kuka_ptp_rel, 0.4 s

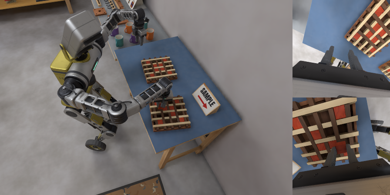R joints 98 20 -97 70 -81 89 -57, 533 -94 87, 0 0 -100, -95 -30 0, 30. L joints 96 81 -66 121 -73 115 90, 313 350 192, 0 0 -100, 72 -69 0, 44. Torso joints 343. Base. Camera 499 -661 983, -6 56 -83, 99 16 3

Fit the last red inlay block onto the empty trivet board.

R: PTP_REL {A1 -2.07, A2 -1.86, A3 -0.44, A4 -11.75, A5 -0.82, A6 -0.21, A7 -9.10}
R: GRIP(0.3)
